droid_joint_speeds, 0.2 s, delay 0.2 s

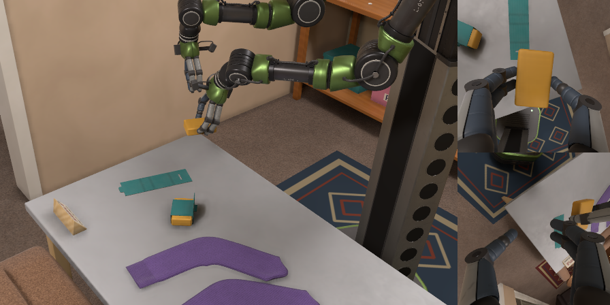R joints 6 15 80 -15 -93 -99, 557 -238 180, -2 42 -91, -4 91 42, 53, tips 0 -36 145, 12 34 146, -12 34 146. L joints -30 12 74 30 -49 102, 565 -73 146, 39 1 -92, 4 -100 0, 48, tips 0 33 145, 12 -32 146, -12 -33 146. Torso joints 809. Base. Camera 853 1242 981, -22 -79 -57, -97 25 4

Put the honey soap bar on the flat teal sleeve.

[0.00, 0.00, 0.00, 0.00, 0.00, 0.00, 0.58, 0.000, 0.000, 0.000, 0.000, 0.000, 0.000, 0.000, 0.000, 0.000, 0.00, 0.00, 0.00, 0.00, 0.00, 0.00, 0.73, 0.000, 0.000, 0.000, 0.000, 0.000, 0.000, 0.000, 0.000, 0.000, 0.000, 0.010, -0.207, 0.34]
